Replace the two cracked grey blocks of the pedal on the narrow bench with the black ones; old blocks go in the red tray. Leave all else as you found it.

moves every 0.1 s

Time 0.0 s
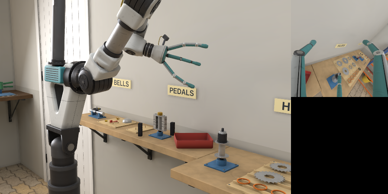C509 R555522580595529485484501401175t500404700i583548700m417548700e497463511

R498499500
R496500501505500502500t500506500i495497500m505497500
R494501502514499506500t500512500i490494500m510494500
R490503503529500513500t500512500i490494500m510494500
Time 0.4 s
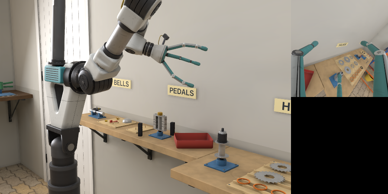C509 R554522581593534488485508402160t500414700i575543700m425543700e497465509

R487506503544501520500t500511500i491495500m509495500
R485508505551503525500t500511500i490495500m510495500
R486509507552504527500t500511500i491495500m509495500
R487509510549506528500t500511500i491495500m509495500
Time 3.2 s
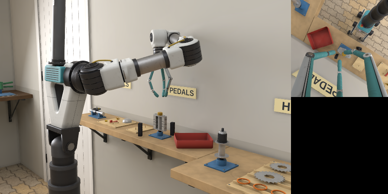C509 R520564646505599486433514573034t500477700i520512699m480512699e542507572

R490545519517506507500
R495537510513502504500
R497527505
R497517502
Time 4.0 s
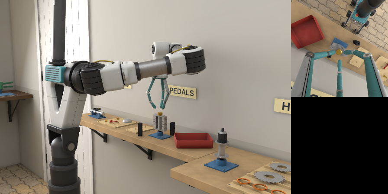C509 R518578650500600500435500576034t500477700i520512699m480512699e544515566

R498499500
hold
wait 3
R497498500
hold
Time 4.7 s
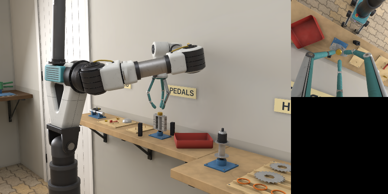C509 R518578650500600500435500576034t500477700i520512699m480512699e544514566

R497497500
hold
hold
hold
R500510499500502500500
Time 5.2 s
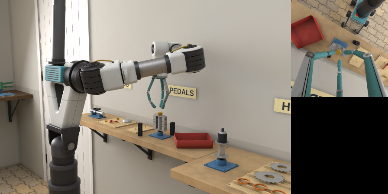C509 R517578650500600500435500576034t500477700i520512699m480512699e544513566

R502519498500503500500
R502525497500503500500
R501522498500502500500
R500514499
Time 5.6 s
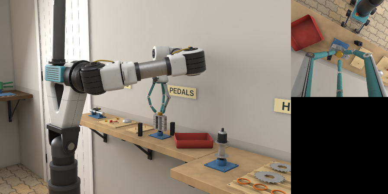C509 R518584650500600500438500578034t500477700i520512699m480512699e545517565

R498507500500501500500
R498501500
Rt500504500i498498500m502498500
Rt500506500i496497500m504497500
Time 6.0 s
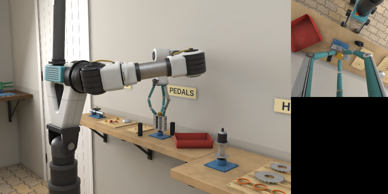C509 R518586650500600500438500579034t500477700i520512699m480512699e545517565

Rt500506500
Ri496498500m504498500
Rt500508497i491495497m510494497
Rt500515494i483490493m518490493
Rt500510496i488493495m513493495
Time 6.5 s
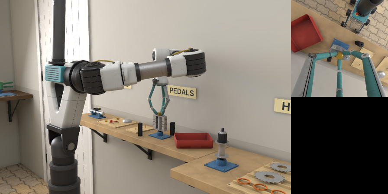C509 R518586649500600500438500579021t500484699i515508699m484509699e545517565

Rt500510497i488493496m514492495
Rt500512496i484491494m517490493
Rt500514495i483490493m519490492
hold
Rm518490493
Ri482491493m519489492
Rt500514495m520489492
Ri482490493
R498498501
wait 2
R498498501500477500500t500516495i480490492m521489491
R498498501500454500500t500518493i477488490m525487489
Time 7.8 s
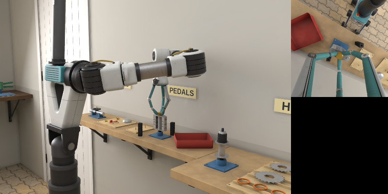C509 R518586650500600500431500572020t500485699i514508698m485508699e545518565

R498498501500434500500t500521492i474486488m528485487
R498498501500427500500t500522492i473485488m529485487e501504498
R498498501500425500500t500523491i472484487m529484486
R498498500500425499500m530484486
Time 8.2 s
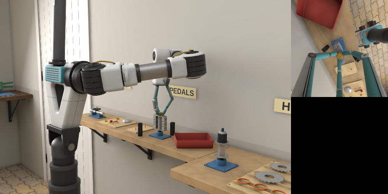C509 R519586650500600500400500502019t500485698i514508698m485508698e545519566

R498498500500425500500m529484486
R497498500500425500500
R497498500500424500500t500523491i471483486m530483486e501505497
R497498500500424500500t500524491m531483485
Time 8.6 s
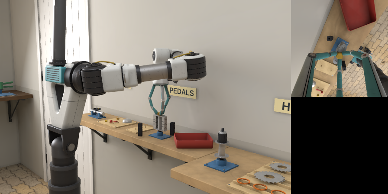C509 R519586650500600500431500427019t500485698i514508698m486509698e545521566

R497498500500424500500i470483485
R498498499500425500500i470483486
R498498499500425500500t500523491m529482486
R498498499500425500500e501505496
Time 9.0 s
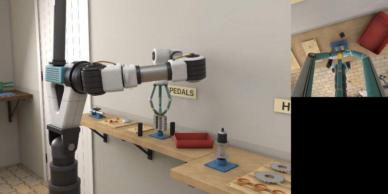C509 R518586650500600500508500400019t500485698i514508698m486508698e546522566

R498498499500425500500
R498498499500425500500
R498498499500425500500
R498498499500425500500e501505496
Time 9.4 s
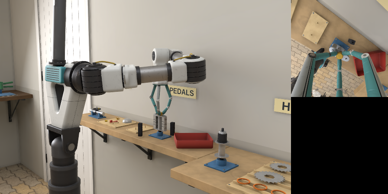C509 R518586650500600500579500439019t500485698i514508698m485508698e546524567

R499498499500425500500
R499498499500425500500t500516495i479488491m521488491
R499498499500425500500t500518494i477487490m524486490e500502498
R499498500500425500500t500520493i474485488m527484488
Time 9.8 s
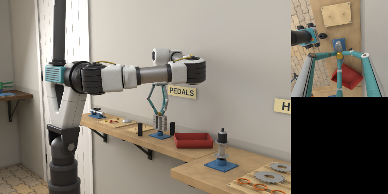C509 R518586650500600500598500517020t500484699i514508698m485508699e546525566

R499498500500425500500t500523491i471483486m529483486
R499498500500425500500
R499498500500425500500t500515495i480489492m520488491
R499498500500429500500t500511496i485492494m515491494
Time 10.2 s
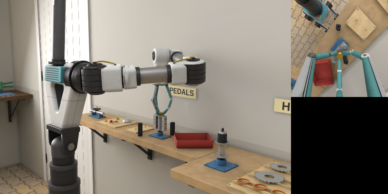C509 R518586650500600500553500585020t500484698i514508698m485508698e546526566

R499498500500448500500t500504499i495497498m505497498
Rt500500499i501500500m500501500
Rt500499500m499501500
Rt500499500i501501500m499501500
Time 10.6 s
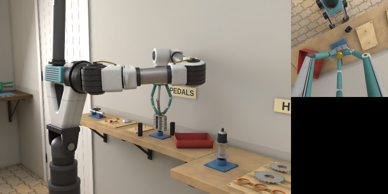C509 R518586650500600500521500598024t500482699i516509699m483509699e546527567

Rt500498500i501501500m499501500
Ri501501500
hold
R498499500500503500500t500499500i501501500m499501500e500497498
R498499500500523500500t500498500i502501500
R498499500500545500500t500498501m499501501
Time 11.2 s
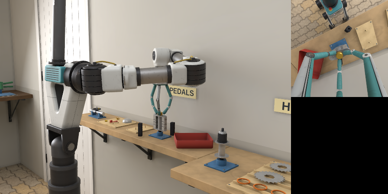C509 R518586650500600500526500597029t500479698i518511699m482511699e546526567

R498499500500563500500
R499499500500571500500t500499501i501500501
R499499500500574500500m499500500e500496496
R499498500500575500500
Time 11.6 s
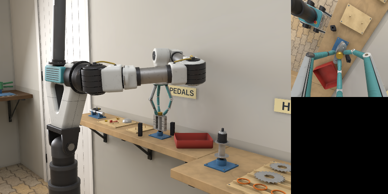C509 R518586650499600500584500554032t500478700i520511700m481511700e546526566

R498498500500575500500
R498499500500575500500
R498499500500575500500
R498499500500575500500e500497497
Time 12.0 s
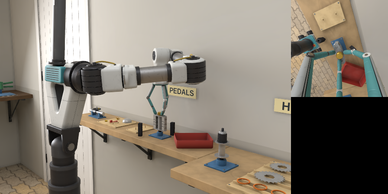C509 R518586650500600500597501474032t500478700i520511700m480511700e546525566

R498499500499575500500
R498499500499575500500
R499499501499574500500
R499499501500574499500e500495496
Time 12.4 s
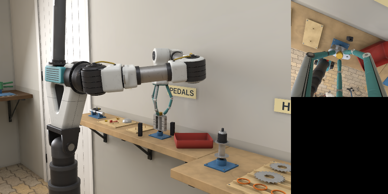C509 R518586650499600500546500411032t500478700i520511700m480511700e546523566

R499498500500575499500
R498498500500575499500
R498499500500575500500
R498499500500575500500e500496496
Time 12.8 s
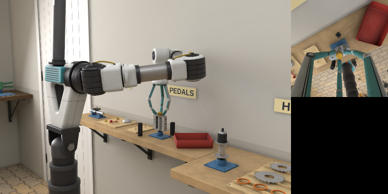C509 R518586650500600500465500406032t500478700i520511700m480511700e545522566

R498499500500575500500
R498498500500575500500
R499499500500574500500
R499499500500574500500e499494498
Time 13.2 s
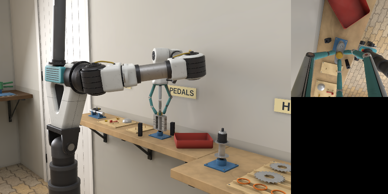C509 R518586650500600500407500463032t500478700i520511700m480511700e545520566

R499499500500575500500
R498498500500575500500
R498499500500575500500
R499499500500571500500
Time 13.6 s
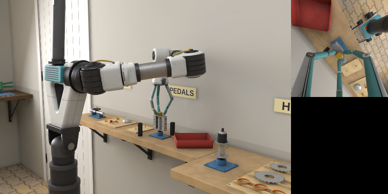C509 R518586650500600500410500543032t500478700i520511700m480511700e545518565

R499499500500552500500
hold
hold
R498499500500503500500t500503500i497498500m503498500
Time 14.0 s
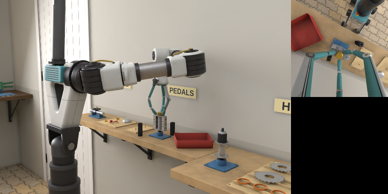C509 R518586650500600500438500578032t500478700i520511700m480511700e545518565

Rt500506500i495497500m505497500
hold
Rt500511496i487493495m513493495
Rt500518493i477487490m523487490
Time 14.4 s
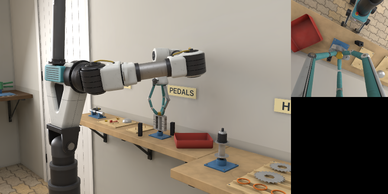C509 R518586650500600500438500579022t500483699i515508700m485509700e545518565

Rt500516494i479488491m521488491
Rt500516494i479488491m521488491
Rt500517494i478487490m523487490
Rt500518494i477486490
Rt500519493i476486489m525486489
hold
R498498501500488500500t500517494i478487490m522487490
R498498501500465500500t500515495i480488492m521488492e500500500
R498498501500444500500t500514495i481488492m520489492
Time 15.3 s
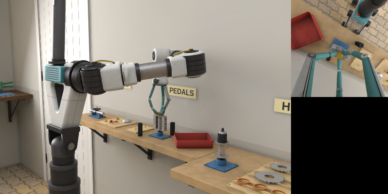C509 R518586650500600500430500571019t500484698i514508699m485508699e545518565

R498498500500431500500t500514496i482489493m519490493
R499498500500427500500t500514496i483489493
R499498500500426500500t500513496m518491493
R498498500500426499500e501505498
